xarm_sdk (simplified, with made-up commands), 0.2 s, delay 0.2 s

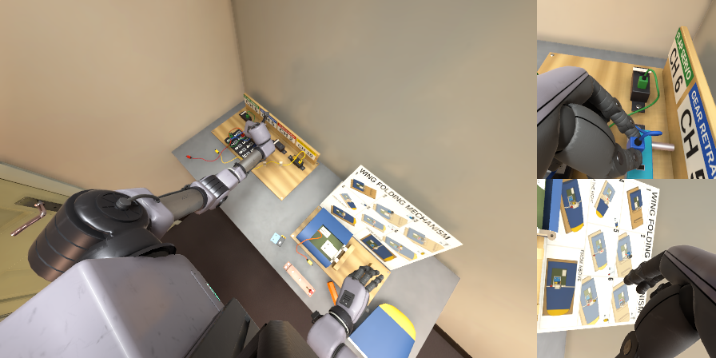R 343 -266 205, 60 -62 -51, 78 60 17, 96, tips 15 -12 123, 26 105 124, 5 106 125, -16 106 122, -40 102 103. L 583 503 93, 64 8 -76, 33 -92 19, 1, tips 14 -34 124, 21 -55 126, 5 -45 63, -12 -43 56, -28 -41 51. Base. Head 46 69. Camera 199 40 873, 25 26 -93, 72 -70 0
right.set_servo_cartesian([342.9, -266.3, 204.8, 161.2, 57.3, 111.8])
right.set_gripper_position(850)
right.move_thumb(15.0, -12.1, 123.1)
right.move_index(25.9, 105.4, 124.4)
right.move_middle(5.0, 106.4, 125.3)
right.move_ring(-16.1, 106.2, 121.7)
right.move_little(-39.7, 102.0, 103.2)
left.set_servo_cartesian([582.9, 503.0, 92.8, 166.2, -38.1, 28.6])
left.set_gripper_position(8)
left.move_thumb(13.7, -34.2, 124.3)
left.move_index(21.1, -55.3, 126.0)
left.move_middle(5.0, -44.9, 63.4)
left.move_ring(-11.7, -42.7, 56.5)
left.move_little(-27.8, -40.6, 50.9)
base.move(0.0, 0.0, 0.0)
head.move(45.9, 68.7)

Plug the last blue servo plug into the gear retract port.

right.set_servo_cartesian([342.8, -266.4, 204.8, 161.2, 57.3, 111.8])
right.move_ring(-16.1, 106.2, 121.8)
left.set_servo_cartesian([596.6, 495.6, 71.5, 166.0, -42.6, 26.8])
left.set_gripper_position(0)
left.move_thumb(15.6, -43.7, 121.8)
left.move_index(20.1, -45.6, 122.3)
left.move_middle(5.0, -44.9, 62.4)
left.move_ring(-11.7, -42.7, 55.5)
left.move_little(-27.7, -40.7, 50.9)
base.move(-0.1, 0.1, 0.0)
